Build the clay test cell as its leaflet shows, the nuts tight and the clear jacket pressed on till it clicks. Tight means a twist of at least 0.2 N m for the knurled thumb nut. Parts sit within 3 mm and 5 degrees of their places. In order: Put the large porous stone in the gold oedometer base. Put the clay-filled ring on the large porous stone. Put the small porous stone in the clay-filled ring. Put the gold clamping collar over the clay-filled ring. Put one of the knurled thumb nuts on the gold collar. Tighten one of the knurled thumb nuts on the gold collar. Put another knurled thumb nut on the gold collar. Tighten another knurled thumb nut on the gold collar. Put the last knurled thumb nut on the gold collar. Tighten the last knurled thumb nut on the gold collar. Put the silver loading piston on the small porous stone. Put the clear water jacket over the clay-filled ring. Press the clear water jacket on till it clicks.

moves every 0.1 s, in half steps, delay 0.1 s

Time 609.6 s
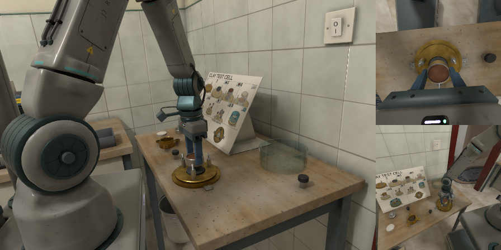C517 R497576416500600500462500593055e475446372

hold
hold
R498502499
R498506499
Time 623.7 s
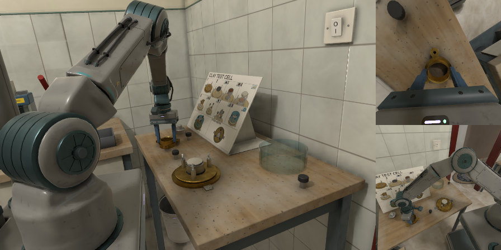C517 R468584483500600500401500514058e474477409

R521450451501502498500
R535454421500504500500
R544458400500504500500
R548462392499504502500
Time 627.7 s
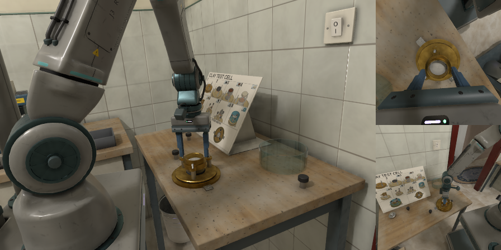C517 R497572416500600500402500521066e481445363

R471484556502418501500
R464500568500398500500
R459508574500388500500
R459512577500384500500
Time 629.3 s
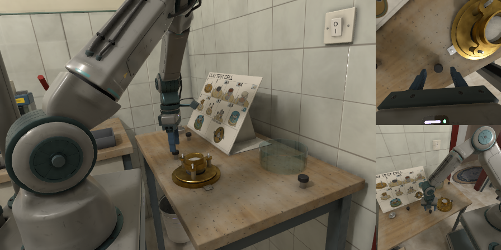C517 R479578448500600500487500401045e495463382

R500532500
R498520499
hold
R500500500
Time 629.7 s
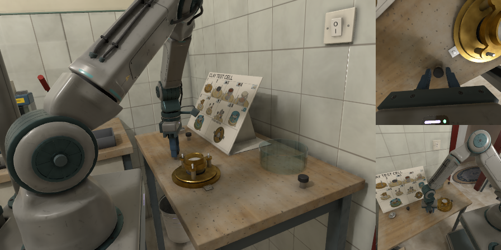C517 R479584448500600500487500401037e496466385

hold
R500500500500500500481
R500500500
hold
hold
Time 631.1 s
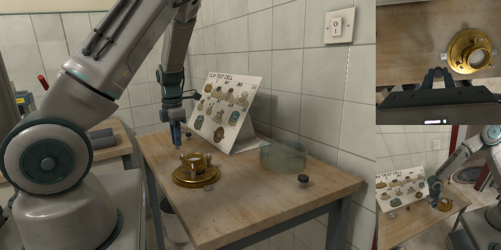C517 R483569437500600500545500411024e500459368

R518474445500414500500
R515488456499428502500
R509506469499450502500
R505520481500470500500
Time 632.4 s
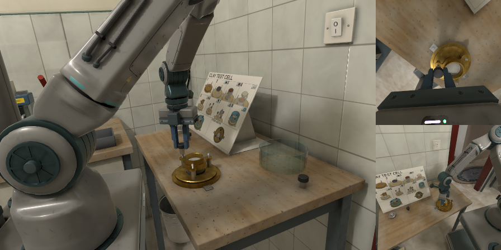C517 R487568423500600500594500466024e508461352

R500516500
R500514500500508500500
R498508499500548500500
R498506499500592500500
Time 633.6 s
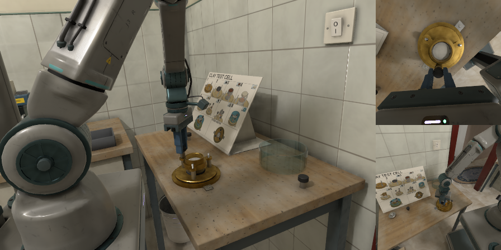C517 R487571423500600501451501413024e490449361

R500506497498622499500
R500504497497622500500
R500504497497622500500
R500504497498620499500
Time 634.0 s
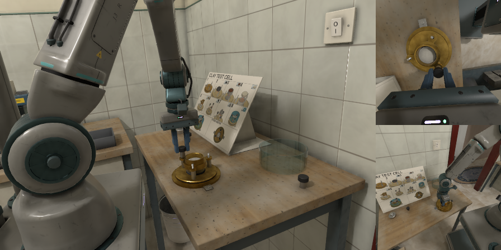C517 R487571423500600501402500482024e481446365

R500504497498622499500e475496516
R500504497497622500500
R500504497498622499500
R500504497498622499500
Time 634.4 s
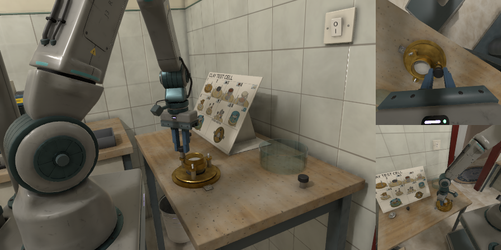C517 R487571423500600501423500563024e475444368

R500504497500622500500
R500504497498622499500
R500504497498620499500
R500504497500620500500
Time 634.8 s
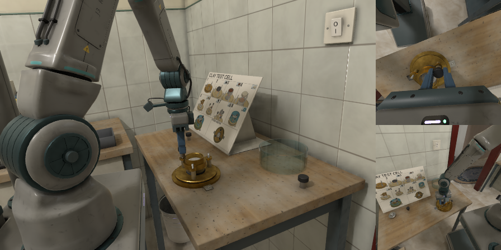C517 R487571423500600501499499600024e469443371

R500504497500622500500
R500504497498622499500
R500504497498622499500
R500504497498622499500
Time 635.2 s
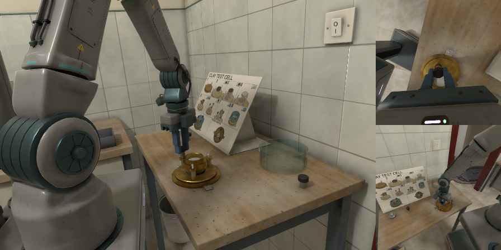C517 R487571423500600501575499566024e463443374

R502504497498622499500
R502502497498622499500
R501504496498622499500e464506523
R502502497498614499500e447510532
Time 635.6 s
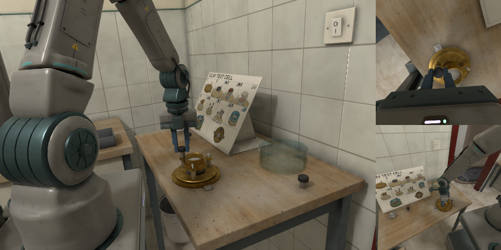C517 R487571423500600501599500484024e457443377

R502502497498572499500
R502502497498530499500
hold
hold
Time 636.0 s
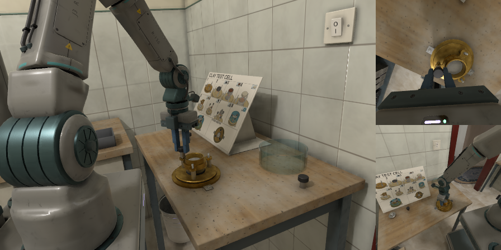C517 R487571423500600501583501444024e450444380

R502502497498500499510
R502502497498500499509
hold
hold
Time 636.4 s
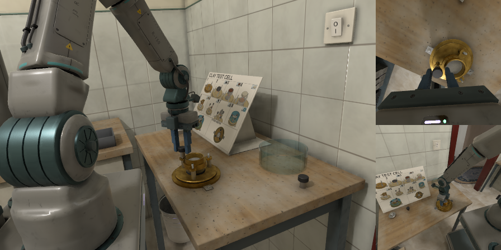C517 R488571422500600500583500444033e450445381

R500500500500492500500e493502505
R500500500500452500500e495502503
R497500500500408500500
R498500499500386503500
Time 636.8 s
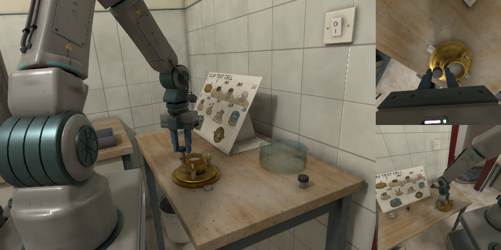C517 R487571423501600500593499464033e449445381

R501500498500382503500
R502500501500380500500
R499500502500380500500
R498498499500382503500
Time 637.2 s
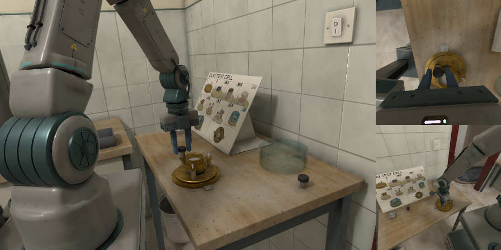C517 R487571423501600500588499548033e455444378

R501498498500382503500
R500500500500382500500
R500502500500380500500
R500500500500380503500
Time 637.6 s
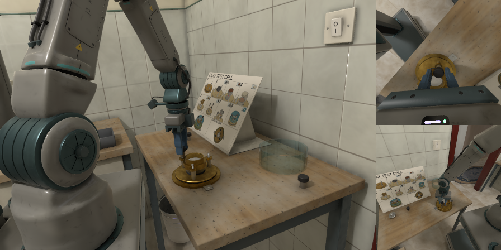C517 R487571423501600500521500598033e461443375

R501500498500382503500
R500500500500382500500
R498500499500382500500
R500500500500382500500
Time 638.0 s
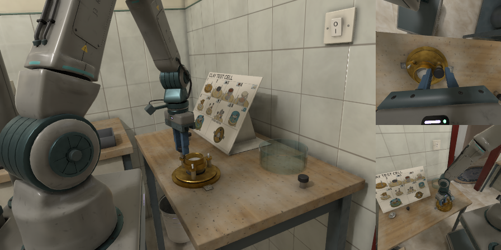C517 R487571423501600500439500579033e466443372

R500500500500382503500
R500500500500380503500
R500500500500380500500
R500500500500382500500
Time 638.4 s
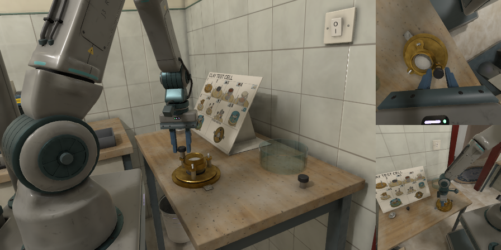C517 R488571423500600500400500505033e473444369

R498500499500382500500
R500500500502382501500
R500500500502382501500
R500500500500382500500
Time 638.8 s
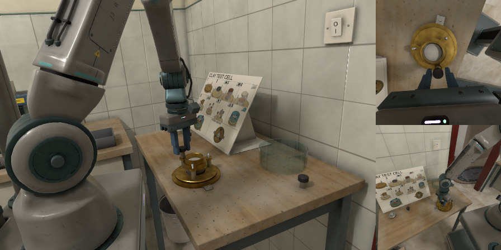C517 R487571423500600500431500428033e479445366

R500500500500382500500
R500500500499382502500
R500500500500380503500
R500500500502380501500
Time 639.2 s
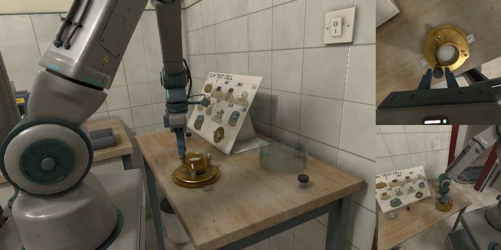C517 R487571423500600500499500400033e487448363

R498500499502382501500e537518483
R498500499500382500500
R500500500500390500500e550530479
R500500500502430501500
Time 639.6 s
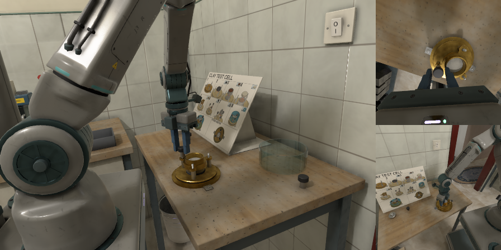C517 R487571423500600500582500443033e495452359

R501500498502472501500
hold
hold
R500500500500502500485
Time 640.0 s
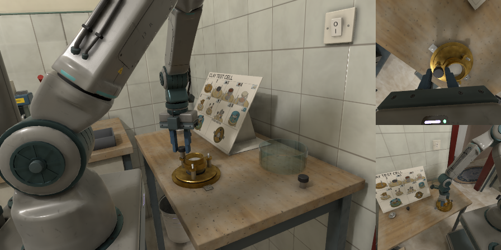C517 R487571422500600500593500462033e501455357

R500500500
hold
hold
R500500500500508500491
R500500500500548500500
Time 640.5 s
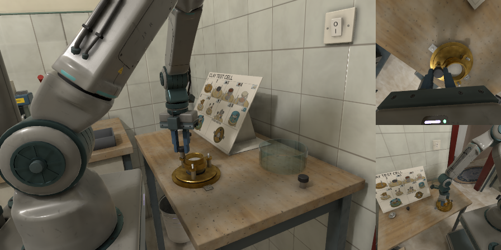C517 R487571422500600500592500462024e500455357

R500500500498592499500
R500500500498614499500
R501500498498620499500
R501500498498620499500
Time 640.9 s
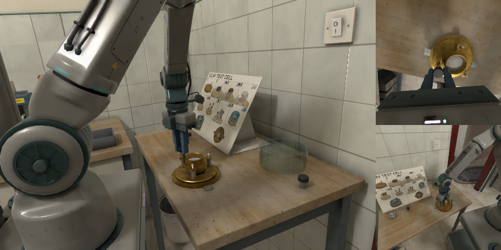C517 R487571423500600501559500419024e494451359

R501500498498618499500
R501500498498618499500
R502500497498618499500
R502500497498620499500
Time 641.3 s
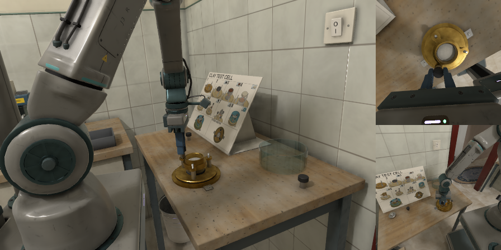C517 R487571423500600501477501403024e485447363

R502500497497620500500
R501500496497620500500
R501500496497618500500
R501500496497618500500
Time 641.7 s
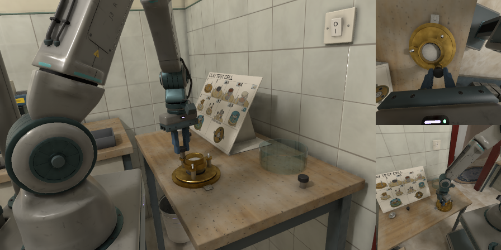C517 R487571423500600501411501455024e478445367

R501500496497618500500
R499500494497620500500
R499500494497620500500
R499500494497618500500
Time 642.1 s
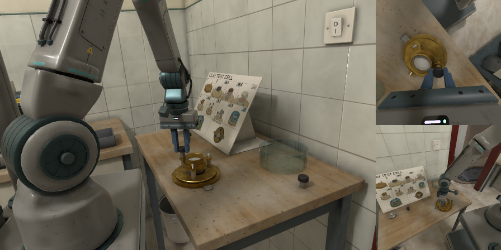C517 R487571423500600501408500538024e471444370

R499500494497618500500
R499500494497618500500
R498500496497618500500
R498500496497620500500
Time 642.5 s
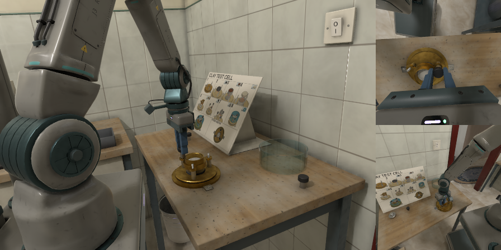C517 R488571423500600501469499595024e465443373

R498500496499620502500
R500500497500618500500
R500500497498618499500
R500500497498618499500
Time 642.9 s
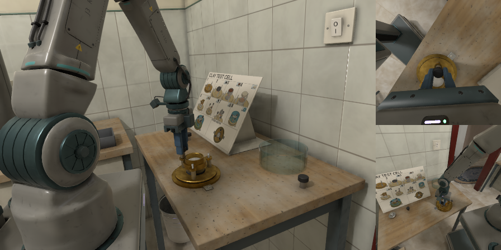C517 R488571423500600501552499585024e460443376

R498500499498618499500
R500500500500620500500
R501498498500620500500
R501498498498618499500
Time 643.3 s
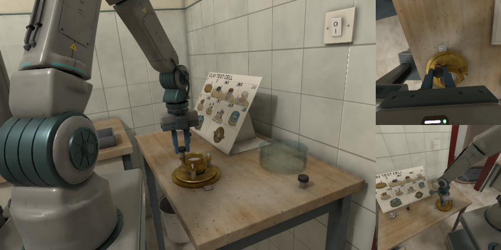C517 R487571423500600500599500515024e454444379

R501498498498610499500e461508523
R503498500500570500500
R503498500500528500500
hold
